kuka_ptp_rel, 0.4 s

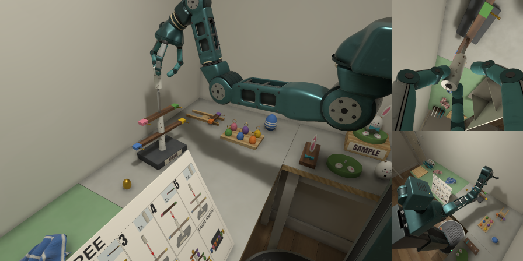R joints 2 75 85 16 -110 -161, 641 62 355, 12 34 -93, -99 4 -12, 34, tips 0 -22 151, 28 16 152, -19 11 153. Torso joints 511. Base. Camera 32 612 617, 54 -66 -53, -77 -64 1

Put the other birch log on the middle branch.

PTP_REL {A1 -0.06, A2 -2.66, A3 2.00, A4 -0.12, A5 0.64, A6 -0.18}
GRIP(18.9)
